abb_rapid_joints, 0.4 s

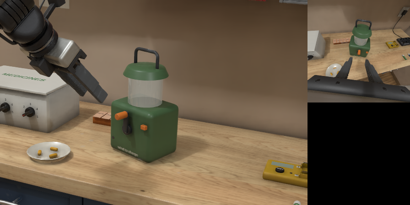R joints 135 25 121 147 88 -21 -97, 414 -164 191, 65 -24 -72, -35 -94 0, 50. Torso joints 161. Camera -443 -626 497, 89 33 -32, 36 -93 4
MoveAbsJ [135.2,25.0,120.9,146.7,87.9,-20.8,-97.2], vmax, fine, tool0;
g_MoveTo 50.0;
Set_torso [160.6];

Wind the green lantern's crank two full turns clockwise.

Stop;
